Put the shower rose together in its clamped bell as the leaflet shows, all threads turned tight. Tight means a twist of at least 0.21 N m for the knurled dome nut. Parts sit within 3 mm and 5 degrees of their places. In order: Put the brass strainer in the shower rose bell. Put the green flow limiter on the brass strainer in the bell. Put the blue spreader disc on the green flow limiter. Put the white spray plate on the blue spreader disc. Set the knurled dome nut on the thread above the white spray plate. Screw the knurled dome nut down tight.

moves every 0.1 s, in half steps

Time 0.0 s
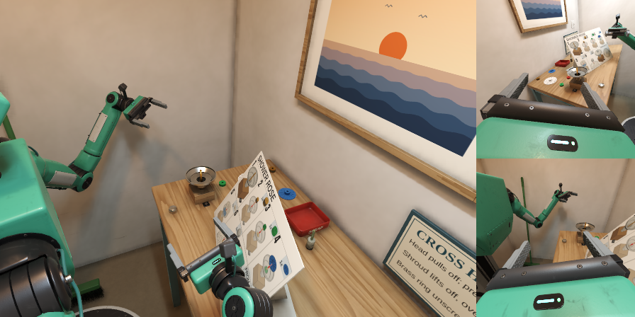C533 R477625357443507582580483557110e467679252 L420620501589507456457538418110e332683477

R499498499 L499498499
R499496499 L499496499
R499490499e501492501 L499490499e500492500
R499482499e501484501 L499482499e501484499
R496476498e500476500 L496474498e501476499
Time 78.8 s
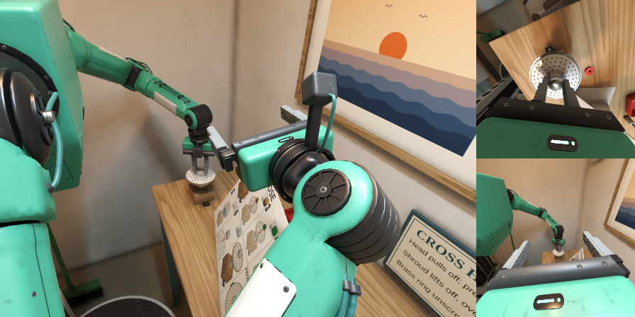C533 R504544343464507593592483537110e469598243 L469648448500600500598500482029e399580508

L499498497500614500500e521466512
L499498497500612500500
L499498497500612500500
L499498497501612498500
L499498497501614498500
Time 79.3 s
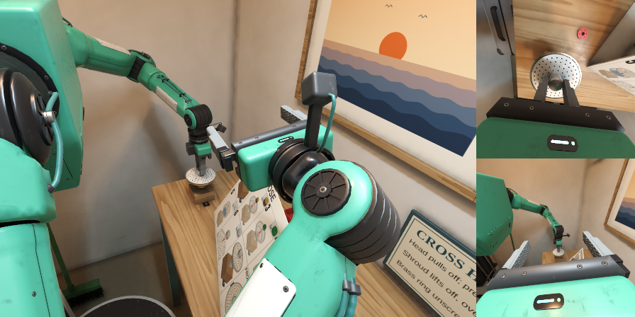C533 R503544343464507593592483537110e469599243 L469649448501600500534499406029e403572511

L499498497502604501500
L499498497502568501500
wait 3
L498498499500500500500
hold
hold
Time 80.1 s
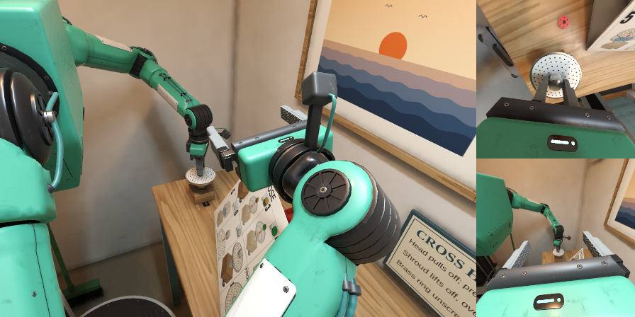C533 R504544343464507593592483537110e469599243 L469649448500600500493500400029e405569512

hold
L499498497501456498510
L499498497501412498509
L498498499498396499500
L497498501498396499500
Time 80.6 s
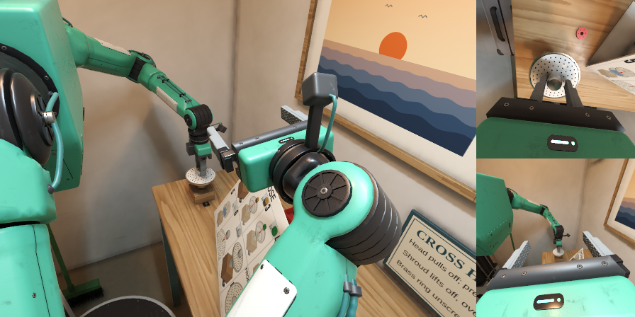C533 R504544343464507593592483537110e469599243 L469648448500600500542500409038e403573511

L497500501500394500500
L498500499500394500500
L499498502498396499500
L497498501498396499500
L497500501500396500500e492522490
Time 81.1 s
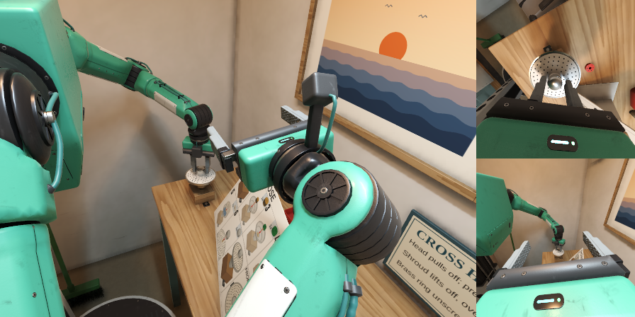C533 R504544343464507593592483537110e469599243 L469648448501600500600499494038e399580508

L498500499500396500500
L500498500498396499500
L497500501498396499500
L496498502500396500500
L497498501500396500500
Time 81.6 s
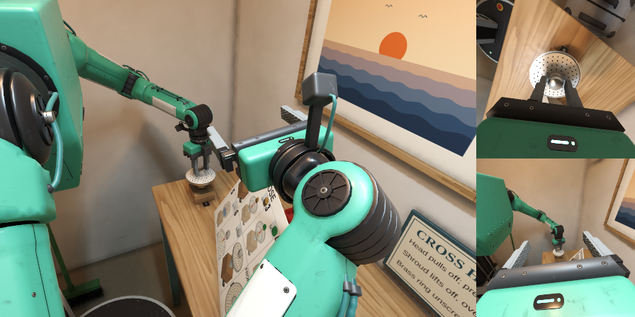C533 R504544343464507593592483537110e469598243 L470648448500600500561500579038e395587505

L498498499498396499500
L498500499498396499500
L497500501500394500500
L497500501500396500500e492528480
L497498501498396499500
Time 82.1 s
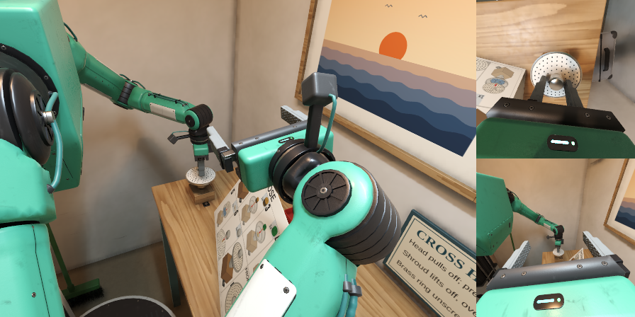C533 R504544343464507593592483537110e469598243 L470648448500600500470500595038e392596499

L497498501498396499500
L496500499500396500500
L498500499500396500500
L498500499498396499500
L497500501498410499483
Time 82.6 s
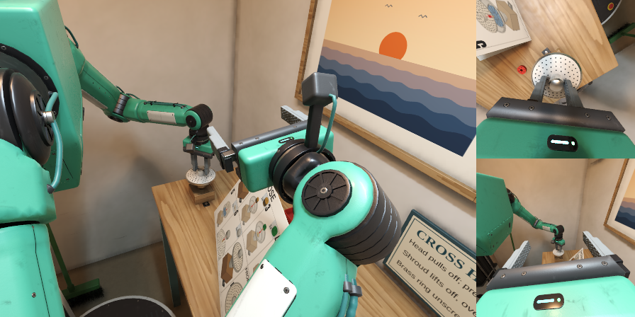C533 R504544343464507593592483537110e469598243 L470648448500600499404500529037e388606491

L497498501500482500500
L500498500501560498500e514472526
L500498500501598498500
L500498500501606498500
L500498500503608499490
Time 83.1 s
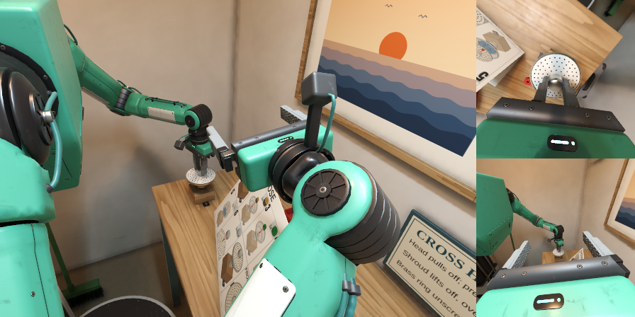C533 R503544343464507593592483537110e469598243 L469649448500600500438501578028e389601495

L500498500502606501500
L501498498502606501500
L501498498500606500500
L501498498501608498500
L501498498501608498500
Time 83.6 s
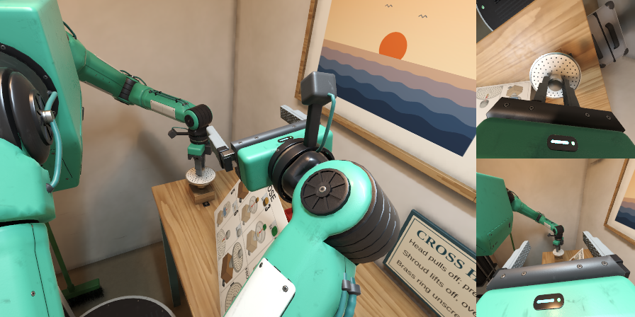C533 R503544343464507593592483537110e469598243 L469649448500600500530500596028e393592502

L501498498501606498500e522462522
L502498497501606498500
L502496497503606499500
L502496497501606498500
L501496496501606498500
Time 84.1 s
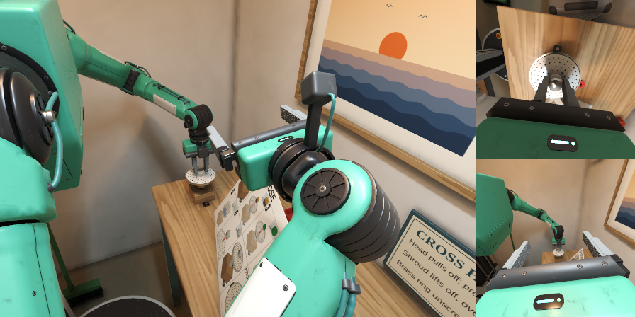C533 R503544343464507593592483537110e469599243 L469649449500600500592500539028e397584507

L501496496501608498500
L501496496500608500500
L501496496500608500500
L501496496500606500500
L499496497500608500500
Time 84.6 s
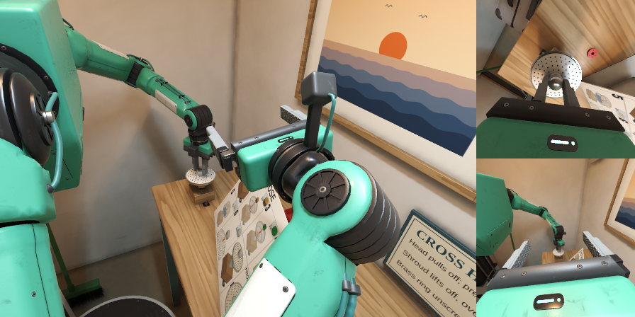C533 R503544343464507593592483537110e469599243 L469649448499600500579500439029e401577509

L503496499501610498500
L503498499501602498500e519470508
L501498498498564499500
L499498497500526500500
L499498497
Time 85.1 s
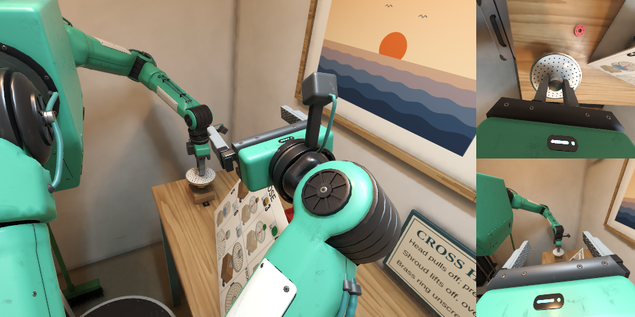C533 R504544343464507593592483537110e469599243 L469649448500600500533500406028e404572511

hold
L498498499500500500500
hold
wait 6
L498498499500500500518
hold
